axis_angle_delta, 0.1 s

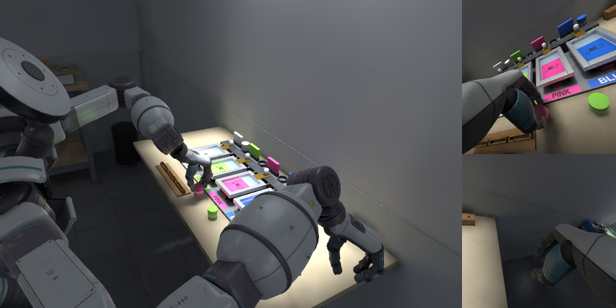R 724 -615 1035, 0 0 -100, 72 -70 0, 26, tips 21 35 153, 34 81 154, 9 81 154. L 642 24 924, 0 0 -100, -97 -23 0, 29, tips 21 -31 153, 30 -80 155, 6 -81 155. Base. Camera 189 -933 1616, 47 75 -46, 86 -51 4

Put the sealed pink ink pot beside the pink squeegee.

right position: 0.0 0.0 0.0; gripper: 2.6; thumb: 0.0 0.0 0.0; index: 0.0 0.0 0.0; middle: 0.0 0.0 0.0
left position: 1.6 -0.5 4.5; gripper: 1.4; thumb: 0.2 -1.2 -0.3; index: 0.0 0.7 -0.2; middle: 0.0 0.4 -0.1
base: 0.0 0.0 0.0
